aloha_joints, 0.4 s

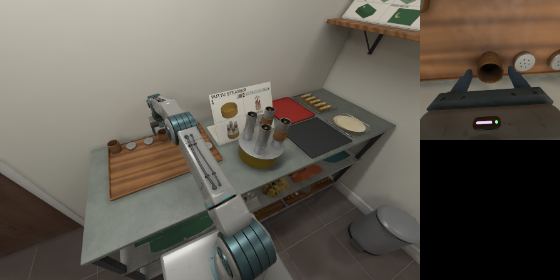R joints -6 68 3 41 -4 63 6, 797 87 887, 14 1 -99, -5 100 0, 82. Torso joints 530. Base. Head -23 44. Camera -1 118 1545, 66 -28 -70, -39 -92 0
[-0.101, 1.192, 0.056, 0.712, -0.065, 1.094, 0.096, 0.75, 0.530, 0.000, 0.000, 0.000, -0.403, 0.775]

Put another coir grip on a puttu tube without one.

[-0.101, 1.204, 0.055, 0.720, -0.065, 1.072, 0.097, 0.75, 0.530, 0.000, 0.000, 0.000, -0.403, 0.775]
